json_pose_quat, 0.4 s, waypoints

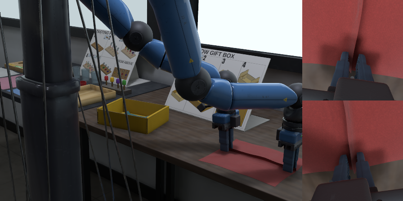R 413 -453 13, 1 0 -100, 100 2 1, 16. L 408 -232 14, 0 -9 -100, -100 -2 0, 16. Base. Camera -687 -894 553, 70 65 -29, 68 -73 1
{"right": {"position": [0.413, -0.453, 0.013], "rotation": [0.003, 0.698, 0.716, 0.002], "gripper": 0.016}, "left": {"position": [0.408, -0.232, 0.014], "rotation": [0.031, 0.712, -0.700, 0.033], "gripper": 0.016}, "base": [0.000, 0.000, 0.000]}

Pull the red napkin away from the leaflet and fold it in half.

{"right": {"position": [0.413, -0.453, 0.010], "rotation": [-0.001, 0.701, 0.713, 0.000], "gripper": 0.012}, "left": {"position": [0.407, -0.232, 0.011], "rotation": [0.032, 0.713, -0.700, 0.033], "gripper": 0.012}}
